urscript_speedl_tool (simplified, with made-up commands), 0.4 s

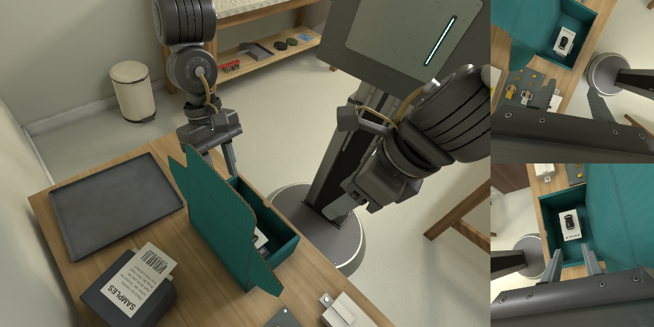R -6 451 358, 30 89 -35, -77 0 -64, 35. L 183 364 256, -24 96 16, 61 2 79, 58. Base. Camera 1468, 6 75 65, 100 -8 0

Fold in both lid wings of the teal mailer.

right: speedl(in_tool([-0.092, 0.042, -0.194, -0.02, -0.53, 0.00]), a=5)
right: rq_move(180)
left: speedl(in_tool([-0.007, -0.214, 0.034, -0.12, -0.21, 0.28]), a=5)
left: rq_move(171)
set_base([0.000, 0.000, 0.000])
